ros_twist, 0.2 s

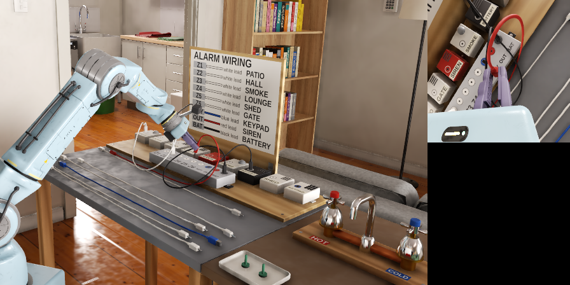R 634 -289 909, 19 -67 -72, -97 -23 -4, 11. Base. Camera -759 -726 1344, 93 25 -28, 27 -96 4

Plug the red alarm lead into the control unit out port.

twist: {linear: {x: 0.049, y: -0.048, z: -0.030}, angular: {x: -0.84, y: -0.14, z: 0.82}}
gripper: {position: 0.000}
cmd_vel: {linear: {x: 0.000, y: 0.000}, angular: {z: 0.00}}
